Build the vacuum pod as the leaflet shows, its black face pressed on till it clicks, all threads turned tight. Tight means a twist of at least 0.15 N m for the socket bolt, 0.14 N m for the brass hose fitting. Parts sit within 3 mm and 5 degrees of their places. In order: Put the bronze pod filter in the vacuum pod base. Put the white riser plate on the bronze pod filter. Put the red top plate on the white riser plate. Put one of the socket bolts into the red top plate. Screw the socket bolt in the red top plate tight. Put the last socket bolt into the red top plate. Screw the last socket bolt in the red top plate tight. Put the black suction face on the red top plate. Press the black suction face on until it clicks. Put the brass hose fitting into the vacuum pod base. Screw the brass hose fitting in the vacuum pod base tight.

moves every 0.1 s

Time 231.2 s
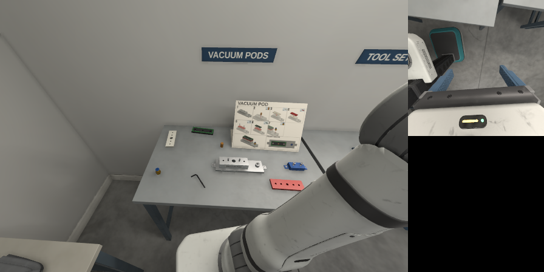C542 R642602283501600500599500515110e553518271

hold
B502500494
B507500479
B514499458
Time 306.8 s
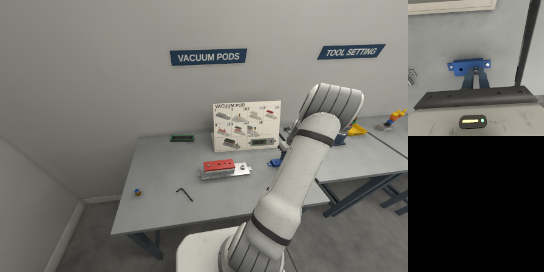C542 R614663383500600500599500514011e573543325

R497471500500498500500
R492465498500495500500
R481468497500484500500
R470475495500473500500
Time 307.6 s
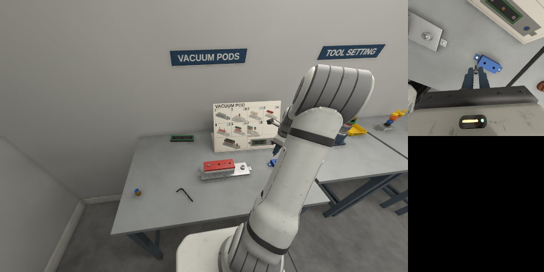C542 R594644380501600500570499572011e558530314

R463494494500464501500
R464494494500465501500
R464495494500465500500
R464496494500465500500
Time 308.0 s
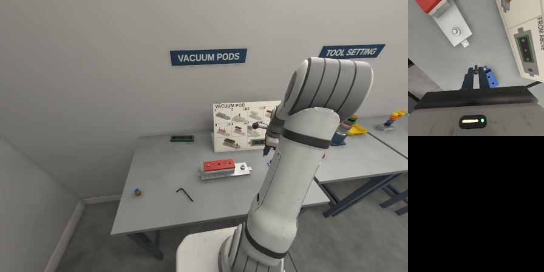C542 R578642377500600500526500597011e550526310

R463495494500465500500
R464495494500465501500
R464495494500465501500
R464495494500465500500
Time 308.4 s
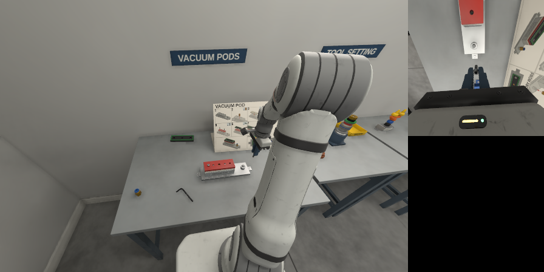C542 R563640375500600500475500597011e544523305

R464496493500464500500
R464496493500464501500
R464497494500465501500
R463498494500466500500
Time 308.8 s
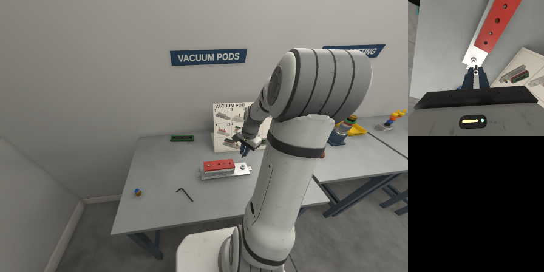C542 R548638372500600500431500572011e538521301

R461502494500468500500
R462506493500472501500
R473511495500482501500
R486514498500492500500
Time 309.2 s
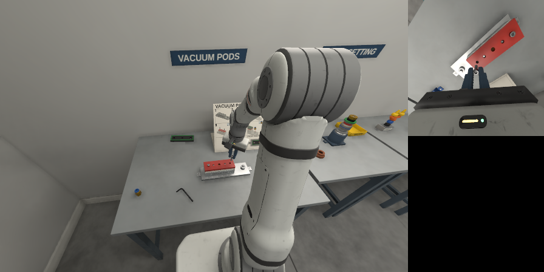C542 R535642370500600500411500545011e534520300

R496511500
hold
R500500499
hold
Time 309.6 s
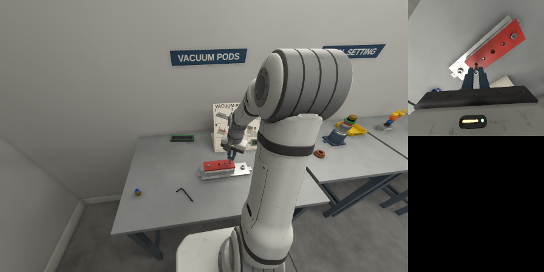C542 R534644370500600500411500545011e533521301

R500500500
R500501500
R500503500
R500504500
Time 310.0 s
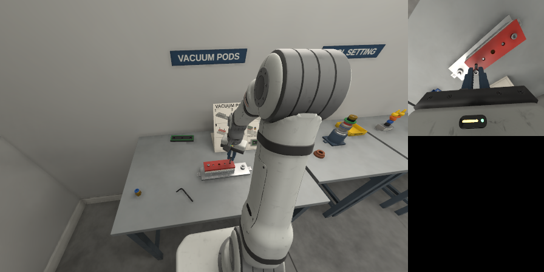C542 R534644370500600500411500545011e533521302

R500504500
R500504500
R500504499
R500505499
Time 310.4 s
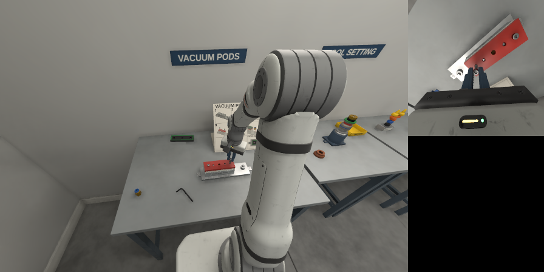C542 R534646369500600500411500545011e533522303

R500505500
R500506500
R500506500
R500505500
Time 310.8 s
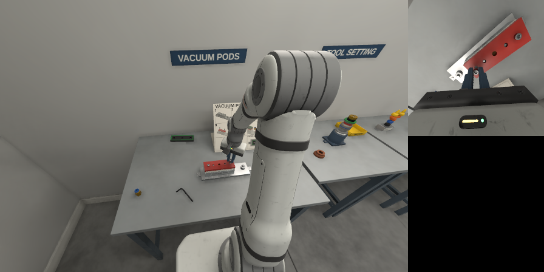C542 R534648369500600500411500545011e533522305

R500505500
R500505500
R500505500
R500505500
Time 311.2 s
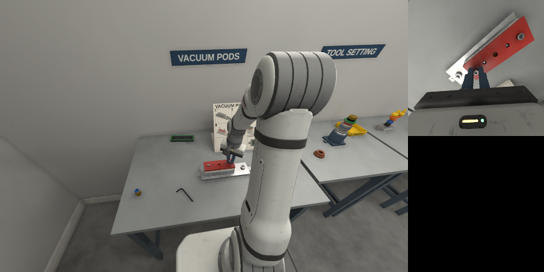C542 R534651370500600500411500545011e533523306

R500506500
R500506500
R500505500
R500504500
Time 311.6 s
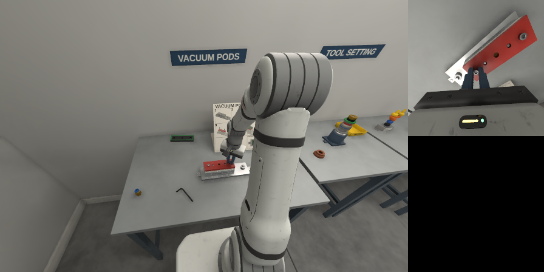C542 R534652370500600500411500545011e533524308

hold
hold
R500504500500522500500
R500504500500544500500
R500504500500555500500
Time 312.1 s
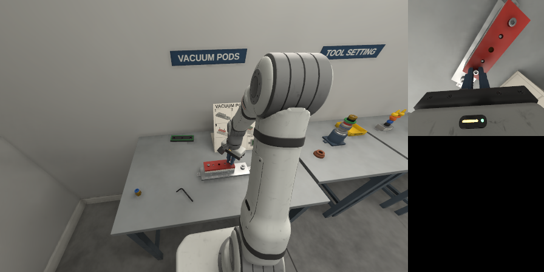C542 R534652370500600500434500576011e533524308

R500504500500556500500
R500504500500556500500
R500504500500556500500
R499504500500556500500
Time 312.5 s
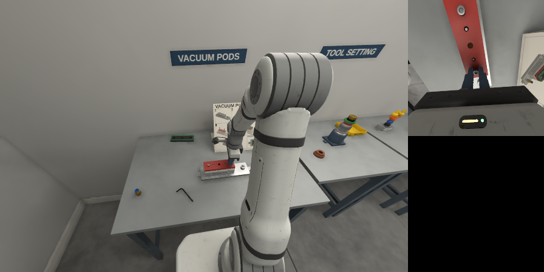C542 R534652370500600500508500600011e533524308

R499504500500556500500
R499504500500556500500
R499504500500556500500
R499504500500557500500
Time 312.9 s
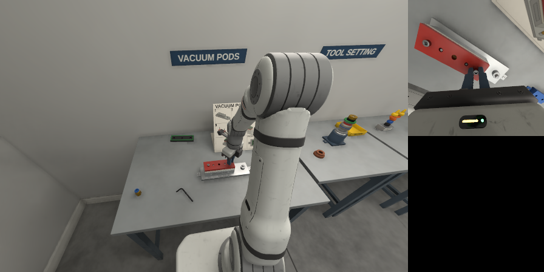C542 R534652370500600500576500565011e533524308

R499504500500557500500
R499504500500556500500
R499504500500556500500
R499504500500556500500
